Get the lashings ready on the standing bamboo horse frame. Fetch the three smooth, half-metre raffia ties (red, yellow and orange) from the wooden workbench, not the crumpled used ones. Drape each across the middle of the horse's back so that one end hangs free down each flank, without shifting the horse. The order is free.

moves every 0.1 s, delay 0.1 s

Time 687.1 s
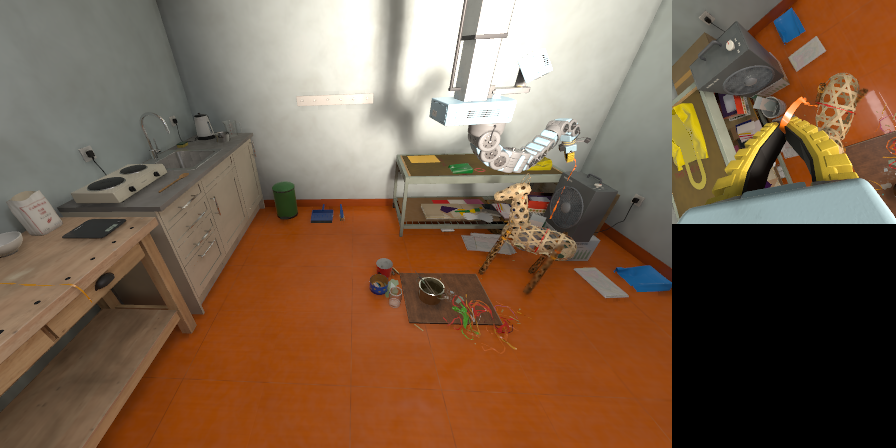C533 R863659658546588511475525406000e785620626

hold
hold
hold
hold
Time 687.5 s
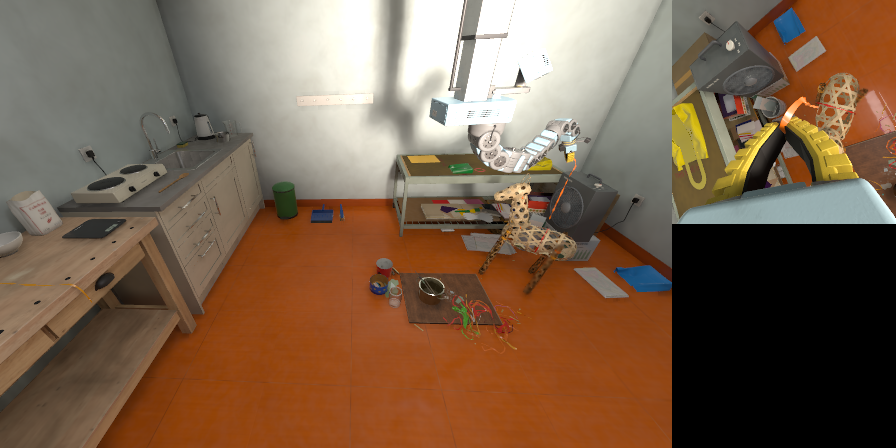C533 R863659658546588511475525406000e785620626

hold
hold
hold
hold
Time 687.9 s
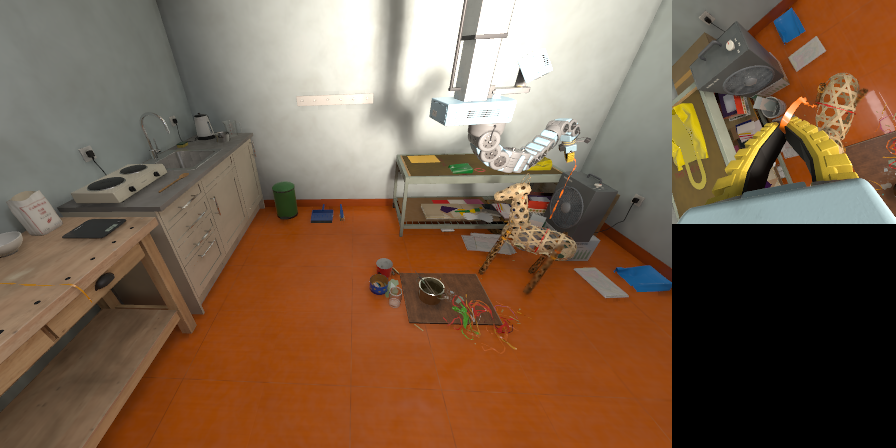C533 R863659658546588511475525406000e785620626

hold
hold
Re500505505
Re500508508
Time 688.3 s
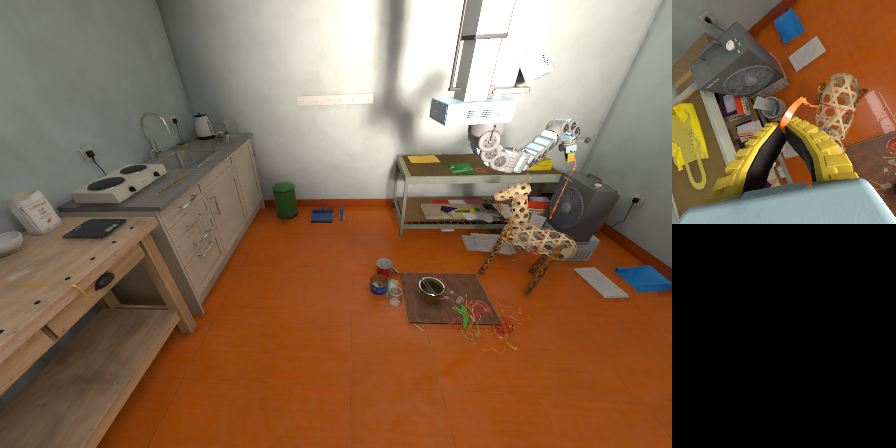C533 R863659658546588511475525406000e785621627

Re500508508
hold
Re500506506
hold
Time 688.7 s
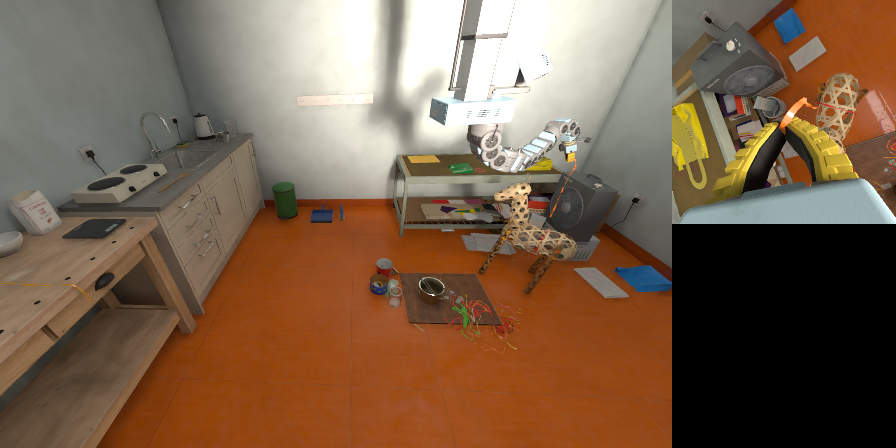C533 R863659658546588511475525406000e785623628

Re500504505
R500501500499499500500
R500501503498496499500
R500502503496493499500
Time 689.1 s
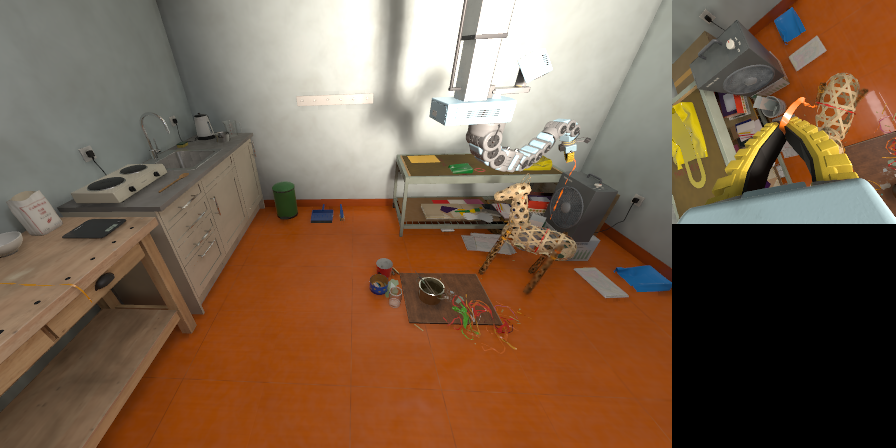C533 R862659659546588511478524405000e785625631

R500503505495489499500
R500503507494486498500
R499504507493484498500
R499506507493484498500
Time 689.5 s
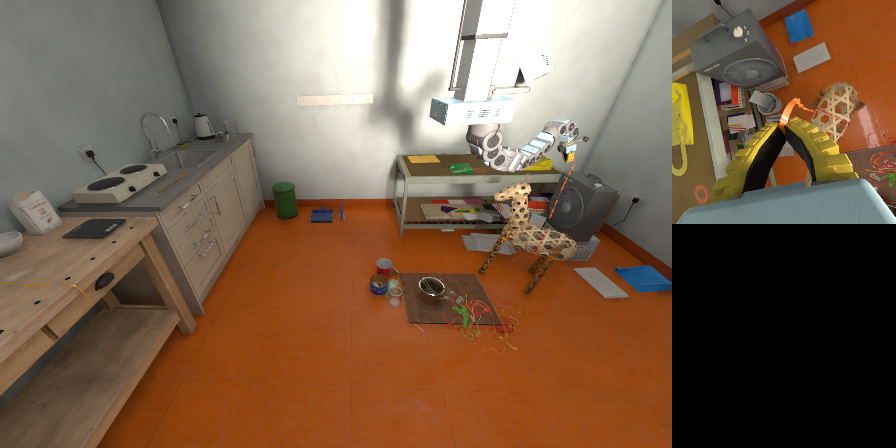C533 R863660661546588512495516401000e785625631

R500508505493484498500
R501509503492484498500
R501510502492484497500
R501512502492484497500
